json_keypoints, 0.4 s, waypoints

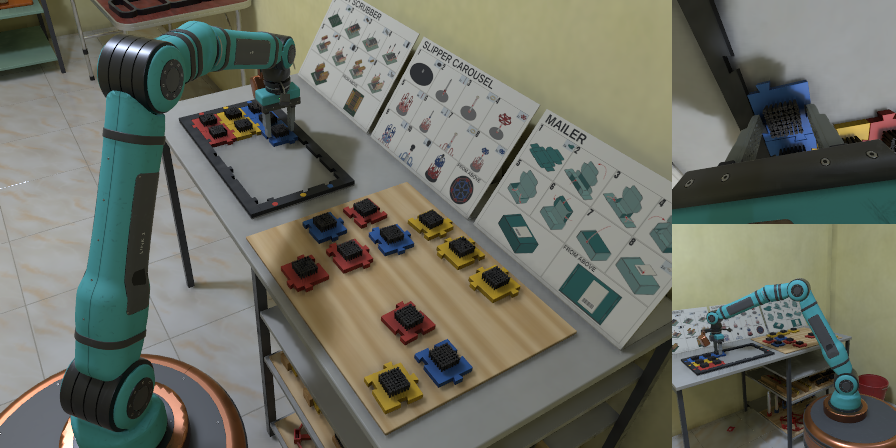R 765 384 32, 0 0 -100, -98 18 0, 58. Camera -84 -807 893, 52 58 -63, 76 -66 2
{"arm": {"points": [765.2, 384.2, 152.1, 803.8, 376.9, 32.1, 726.9, 391.2, 32.0]}}

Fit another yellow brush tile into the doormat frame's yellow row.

{"arm": {"points": [761.5, 374.9, 177.0, 800.0, 367.6, 57.0, 723.1, 381.9, 56.9]}}
